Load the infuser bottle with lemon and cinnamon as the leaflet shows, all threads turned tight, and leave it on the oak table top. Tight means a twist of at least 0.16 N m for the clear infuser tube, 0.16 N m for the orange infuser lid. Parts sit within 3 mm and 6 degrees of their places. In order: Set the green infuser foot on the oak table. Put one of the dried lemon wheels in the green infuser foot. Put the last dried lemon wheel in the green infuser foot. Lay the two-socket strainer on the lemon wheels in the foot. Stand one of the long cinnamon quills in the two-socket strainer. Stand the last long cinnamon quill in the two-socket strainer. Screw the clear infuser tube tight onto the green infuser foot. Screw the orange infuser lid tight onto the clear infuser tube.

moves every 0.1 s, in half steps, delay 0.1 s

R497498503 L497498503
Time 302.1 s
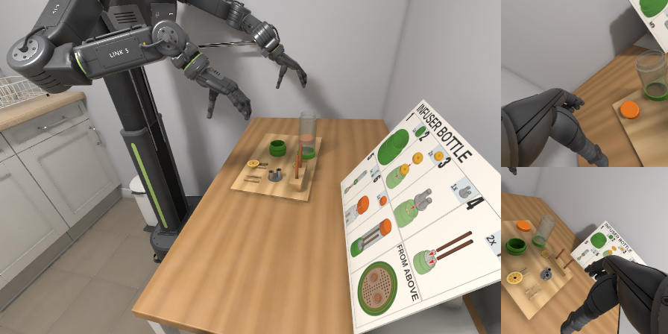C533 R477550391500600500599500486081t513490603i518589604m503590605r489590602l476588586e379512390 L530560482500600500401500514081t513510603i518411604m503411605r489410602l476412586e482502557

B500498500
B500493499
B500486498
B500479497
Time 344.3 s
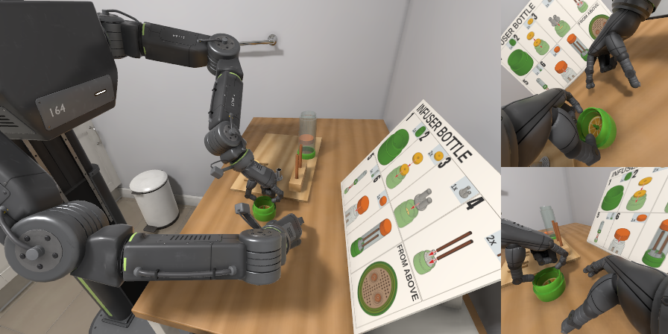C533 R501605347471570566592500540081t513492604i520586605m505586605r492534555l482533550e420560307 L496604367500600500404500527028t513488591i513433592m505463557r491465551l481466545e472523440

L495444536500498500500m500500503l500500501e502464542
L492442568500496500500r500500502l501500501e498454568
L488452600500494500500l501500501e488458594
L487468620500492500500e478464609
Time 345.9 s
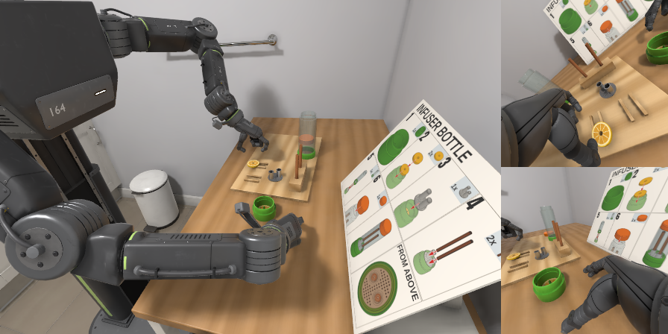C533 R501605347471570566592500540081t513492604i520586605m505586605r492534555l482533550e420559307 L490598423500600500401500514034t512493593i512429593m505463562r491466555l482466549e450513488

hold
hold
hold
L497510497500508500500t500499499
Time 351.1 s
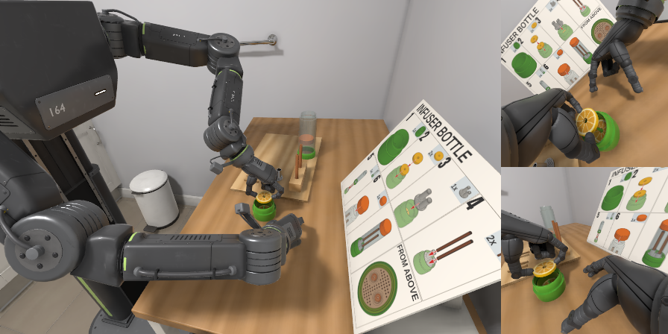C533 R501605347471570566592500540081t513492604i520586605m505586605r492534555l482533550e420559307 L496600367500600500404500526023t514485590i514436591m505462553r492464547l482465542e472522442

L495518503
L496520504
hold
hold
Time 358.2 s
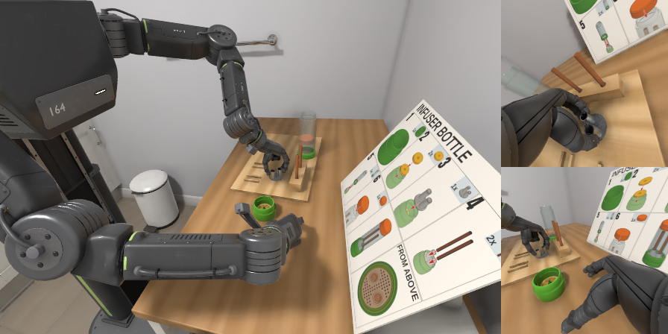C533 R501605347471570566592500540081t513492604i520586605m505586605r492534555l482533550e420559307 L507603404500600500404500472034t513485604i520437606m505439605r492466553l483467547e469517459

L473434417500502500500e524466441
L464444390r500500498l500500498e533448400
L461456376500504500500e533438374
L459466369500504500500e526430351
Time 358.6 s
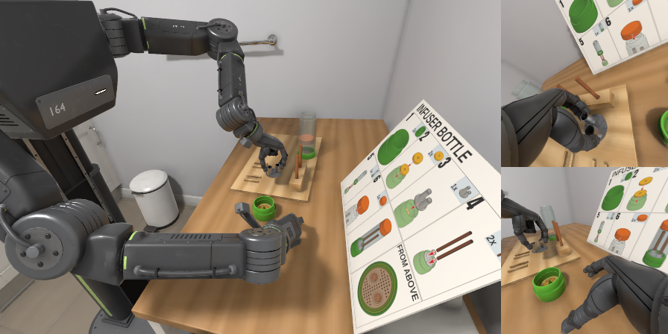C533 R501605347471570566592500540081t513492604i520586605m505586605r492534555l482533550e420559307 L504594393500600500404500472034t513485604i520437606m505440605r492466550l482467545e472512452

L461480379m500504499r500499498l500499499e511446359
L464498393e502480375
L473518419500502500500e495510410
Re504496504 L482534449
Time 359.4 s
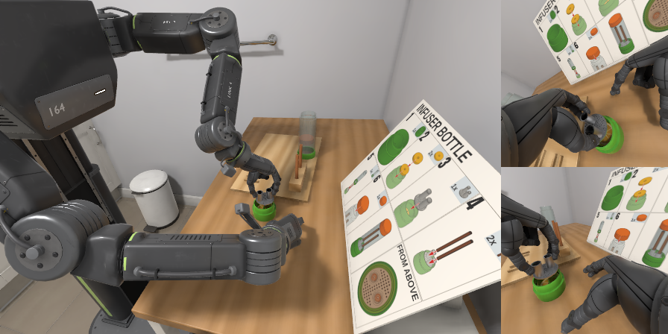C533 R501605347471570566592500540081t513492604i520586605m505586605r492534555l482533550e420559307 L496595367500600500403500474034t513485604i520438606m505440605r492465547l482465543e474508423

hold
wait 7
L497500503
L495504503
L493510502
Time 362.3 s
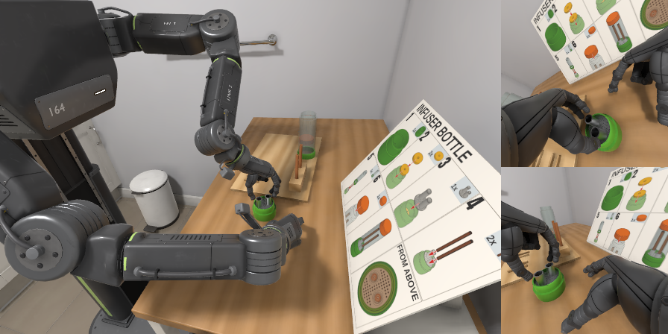C533 R501605347471570566592500540081t513492604i520586605m505586605r492534555l482533550e420559307 L496595368500600500403500476043t512490605i521433606m505435605r491465548l482465543e475507424

L563414559500538497500r500501505
L567426566501544496500l500500502e493456609
L570434566501548496500r500499503l501500501e487470617
L575436570500546494500r500500502l501500501e480488622
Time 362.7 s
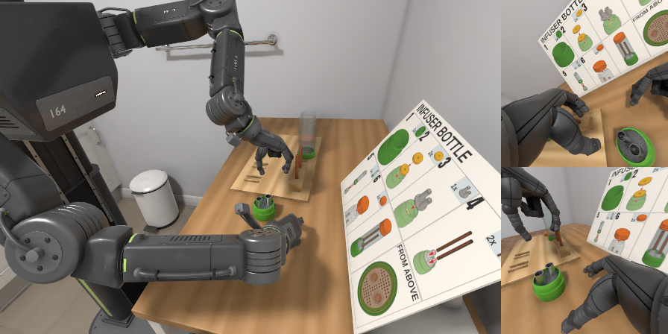C533 R501605347471570566592500540081t513492604i520586605m505586605r492534555l482533550e420560307 L505582375502600500400502494046t512490604i520431606m505432605r491466553l481467548e475496438

L576442571500544494500e475492612
L572462570498536496500l500500501e478498585
L564490560498528496500m501499500l500500501e482500559
L543518542500518497500e492516530
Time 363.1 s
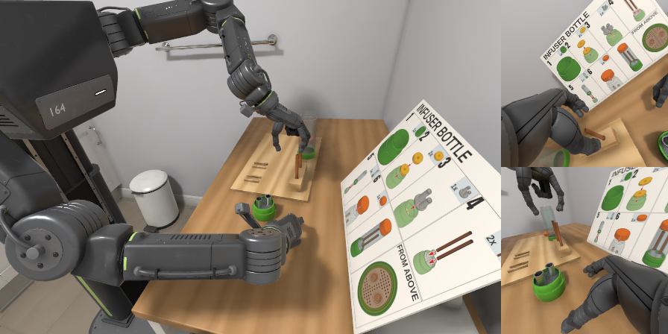C533 R501605347471570566592500540081t513492604i520586605m505586605r492534555l482533550e420559307 L517573386504600499402504518046t512490604i520431606m505432605r492466555l482467549e471494455

L523532523e499524510
L506528508e501522501
Le501510499
hold
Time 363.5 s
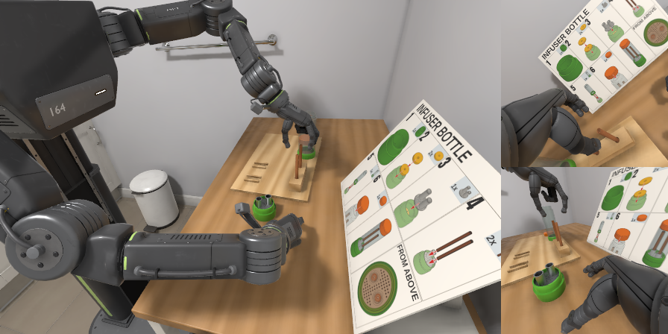C533 R501605347471570566592500540081t513492604i520586605m505586605r492534555l482533550e420559307 L522576392505600499404505526047t512490604i520431606m506431605r492466555l482467550e470497459

L497500500
hold
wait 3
L497498497
hold
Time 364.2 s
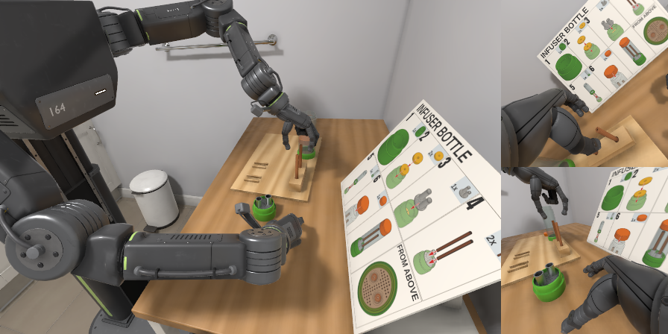C533 R501605347471570566592500540081t513492604i520586605m505586605r492534555l482533550e420559307 L522577392505600499404505526047t512490604i520431606m506431605r492466555l482467550e470497459

hold
hold
hold
L497512500t500494500i500505499m500505500
L494524500t500490500i500510499m500510500
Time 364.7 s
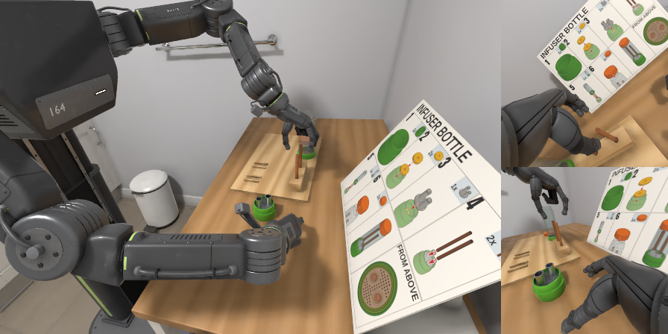C533 R501605347471570566592500540081t513492604i520586605m505586605r492534555l482533550e420559307 L522577391505600499404505526047t512490604i520431606m506431605r492466555l482467550e470497459

L494540500t500496500i500501500m500502500
L494546500t501492499i500502500m500503499r500500498l500500499
L494544500t500498500i500503500m500504500r500500501l501500500
L494536500i500502500m500502500r500500501
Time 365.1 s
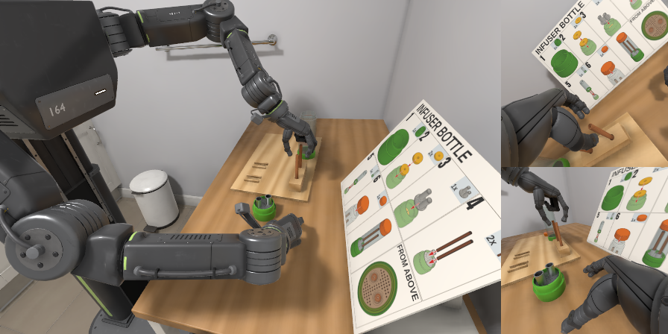C533 R501605347471570566592500540081t513492604i520586605m505586605r492534555l482533550e420559307 L522583391505600499404505526032t513481604i520436605m506437605r492466554l482467549e471500458

L496522499t500495499i500504500m499503500r500500499l500500499
Lt500501500i501500500m499500500r500499500l500500501
Lt500496500i500502500m500502500l500500501
Lt500501500r500500501
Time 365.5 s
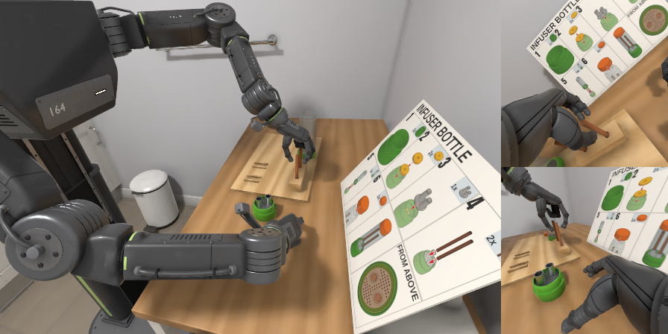C533 R501605347471570566592500540081t513492604i520586605m505586605r492534555l482533550e420559307 L522587391505600499404505526027t513479604i520440605m505440605r492466555l482467550e471504457

Lt500497500i500502500
Lt500502500i500501500
Lt500499500i500502500m500502500
Lt500497500i500505500m500504500
Lm500504500
Lt500496500i500505500m500504500
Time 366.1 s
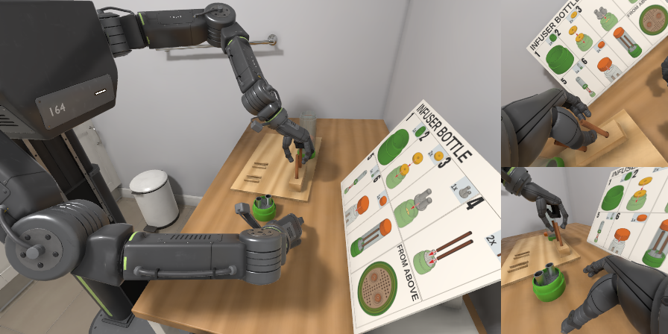C533 R501605347471570566592500540081t513492604i520586605m505586605r492534555l482533550e420559307 L522587391505600499404505526020t513477604i520444605m505444605r492466556l482467550e471504457

Lt500497500i500505500m500504500
Lt500497500i500505500m500504500
Lt500497500i500505500m500504500
Lt500497500i500505500m500504500
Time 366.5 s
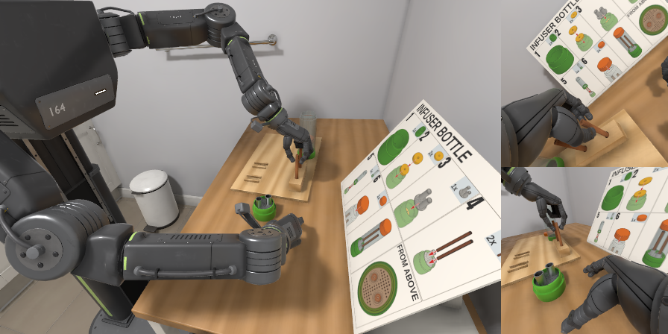C533 R501605347471570566592500540081t513492604i520586605m505586605r492534555l482533550e420559307 L522587391505600499404505526011t513473604i520450605m505449605r492466556l482467550e471504457

Lt500497500i500505500m500504500
Lt500496500i500506500m500505500
Lm500505500
Lt500499500i499502499m500501500
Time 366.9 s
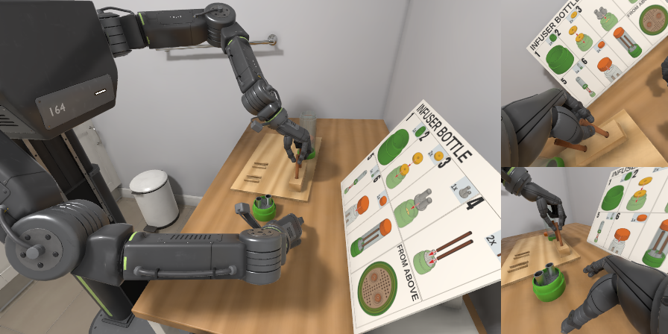C533 R501605347471570566592500540081t513492604i520586605m505586605r492534555l482533550e420559307 L522587391505600499404505526003t513470605i521456606m505453605r492466556l482467550e471504457

L499498501t500498499m500500499r500500499l500500499
L499492501r500500498l500500498
L499484501m500501499
L497468500t500497499i501496501r500500498e496492513
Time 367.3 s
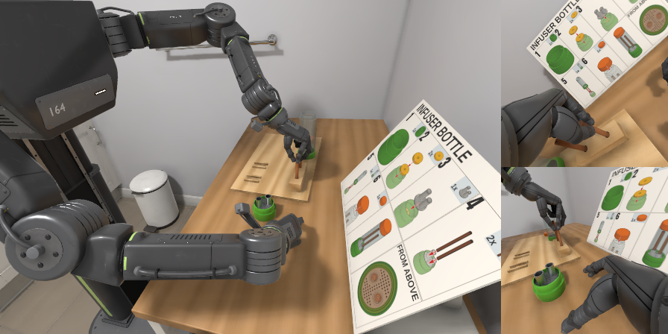C533 R501605347471570566592500540081t513492604i520586605m505586605r492534555l482533550e420559307 L522587391505600499404505526002t513471604i519460605m506453605r492466554l482467549e471504457

L497454500t500496499i501497501m499504499e495490514
L497442500500502500500e494478516
L494432495500504500500i501500500m500503499l500500499e494464513
L479424481500516500500
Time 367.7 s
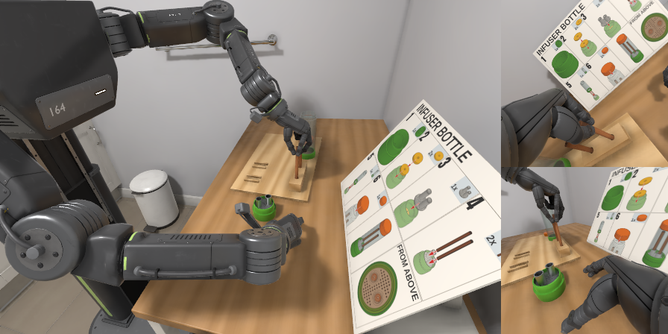C533 R501605347471570566592500540081t513492604i520586605m505586605r492534555l482533550e420559307 L522580391505600499404505527001t513470604i519459605m505453606r492466553l482467548e470502460

L463420464500528500500
L449434449500540500500
L442454442500546500500
L442472442500548500500
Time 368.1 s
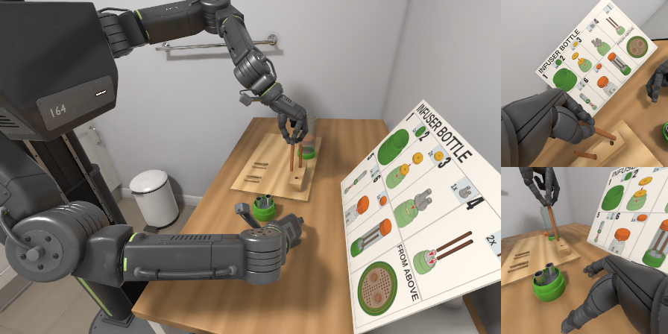C533 R501605347471570566592500540081t513492604i520586605m505586605r492534555l482533550e420560307 L516569386505600498409505540001t513470604i520461605m506453606r492466553l482467548e469495462

L443482444500550500500e503480484
L442488442499552501500e506482478
L440494441499550501500e507484474
L437510441499546501500e511496467
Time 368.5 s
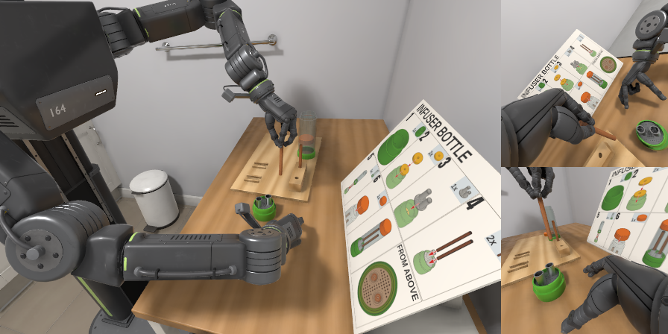C533 R501605347471570566592500540081t513492604i520586605m505586605r492534555l482533550e420560307 L508566377504600497423505564001t513470604i520461605m506453606r492466553l482467548e469492460

L442526445500538500500
L455538460500528500500
L473542476500518500500
L485532489
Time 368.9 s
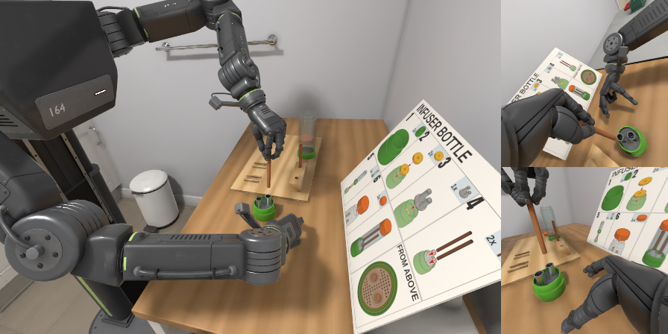C533 R501605347471570566592500540081t513492604i520586605m505586605r492534555l482533550e420559307 L500570369503600497437505578001t513470604i520461605m506453606r492466553l482467548e471492455

L493518496
hold
hold
hold
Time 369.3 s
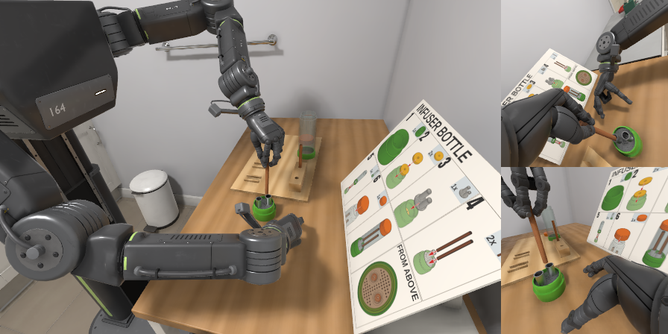C533 R501605347471570566592500540081t513492604i520586605m505586605r492534555l482533550e420559307 L499573368503600496439505579001t513470604i520461605m506453606r492466553l482467548e472495454

L494504497501502493500
L491506495502500486500
L491506495
hold
L497500497501500496500
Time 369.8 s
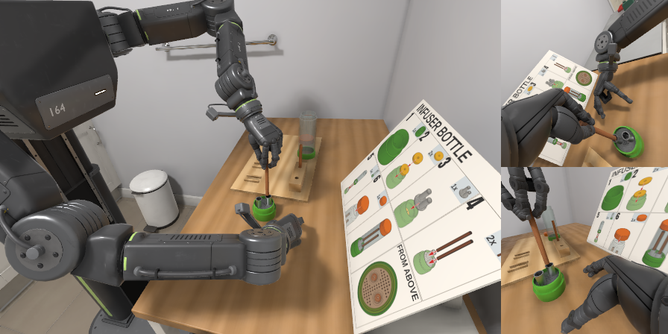C533 R501605347471570566592500540081t513492604i520586605m505586605r492534555l482533550e420559307 L498574367508600497440507580001t513470604i520461605m506453606r492466553l482467548e472497454

hold
hold
hold
hold
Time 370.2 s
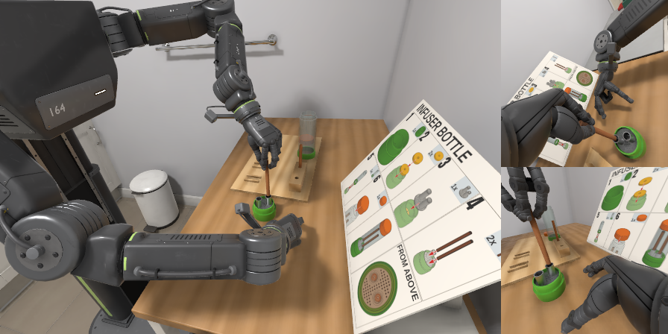C533 R501605347471570566592500540081t513492604i520586605m505586605r492534555l482533550e420559307 L498574367510600498440508580001t513470604i520461605m506453606r492466553l482467548e472498454

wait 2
L499502501
L499506501
L499510501
L499512499
L499512499
